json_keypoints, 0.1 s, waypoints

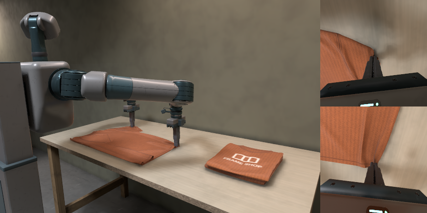R 645 -317 16, 0 0 -100, 100 0 0, 2. L 781 196 20, 0 0 -100, 100 0 0, 2. Base. Camera -419 -1070 503, 76 62 -19, 63 -78 -3
{"right": {"points": [644.7, -317.5, 135.6, 634.0, -317.4, 15.6, 656.4, -317.4, 15.7]}, "left": {"points": [780.6, 195.1, 139.8, 791.9, 195.6, 19.8, 769.7, 195.5, 19.7]}, "base": [0.0, 0.0, 0.000]}

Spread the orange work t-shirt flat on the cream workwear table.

{"right": {"points": [644.4, -318.3, 142.4, 634.3, -317.8, 22.4, 654.3, -317.7, 22.4]}, "left": {"points": [775.5, 194.9, 165.0, 787.2, 195.3, 45.1, 766.1, 195.2, 44.9]}, "base": [0.6, 0.0, 0.000]}
